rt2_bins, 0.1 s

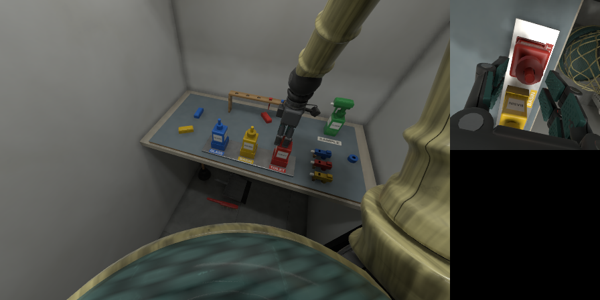R 539 -344 165, 1 1 -100, -82 58 0, 58. Camera 126 -18 644, 63 -15 -76, -22 -97 0

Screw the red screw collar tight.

0 128 128 136 128 128 128 124
